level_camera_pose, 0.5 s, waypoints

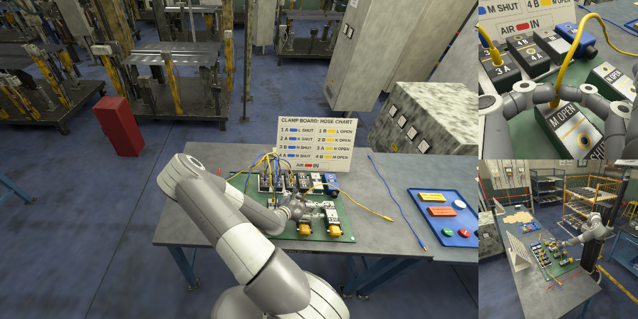R 297 814 558, 65 38 66, 73 -8 -68, 2, tips 0 -15 157, 30 103 173, 0 9 159, -30 103 173. Base. Head -13 45. Camera 904, 0 71 71, 100 0 0
R574704390565538566573492432002t500500500i500500500m500500500r500500500 B500500500 E500500

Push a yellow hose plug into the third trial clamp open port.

R574700390565539565573491432027t500488501i500522484m500516501r500520486
